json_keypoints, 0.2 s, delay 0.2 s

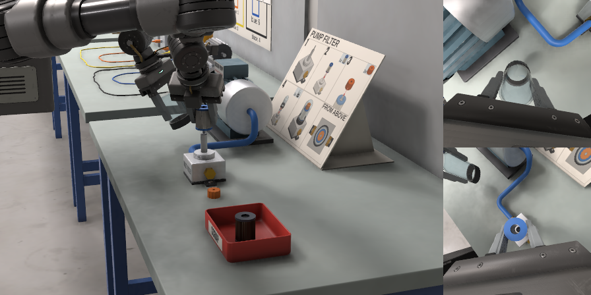R 456 -99 143, 25 48 -84, 89 -46 0, 36. L 433 165 92, 43 -11 -90, -70 -66 -25, 57. Base. Camera 138 -1658 596, 21 93 -31, 97 -23 -1
{"right": {"points": [426.2, -156.8, 244.5, 430.9, -86.5, 143.5, 480.8, -112.4, 143.3]}, "left": {"points": [381.3, 178.8, 199.6, 405.6, 139.6, 82.3, 459.9, 191.0, 101.8]}, "base": [0.0, 0.0, 0.000]}

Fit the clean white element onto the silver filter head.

{"right": {"points": [426.2, -157.7, 208.3, 433.7, -88.6, 107.3, 478.3, -111.8, 107.2]}, "left": {"points": [381.1, 178.8, 199.7, 408.9, 142.9, 83.6, 456.4, 187.8, 100.7]}}
